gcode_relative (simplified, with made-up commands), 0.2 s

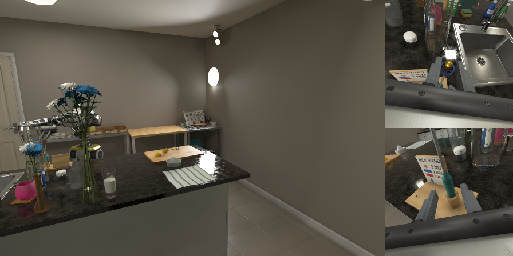R 541 65 87, 32 91 -24, 94 -33 0, 45. L 547 96 254, 82 29 -50, 33 -94 0, 27. Base. Camera 1918 1492 608, -97 -15 -18, -15 99 -1

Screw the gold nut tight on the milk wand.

T1 G91 G1 X5.9 Y15.4 Z-7.0
T2 G91 G1 X0.8 Y1.0 Z1.1 A-1.5 B5.7 C0.0 S27.3
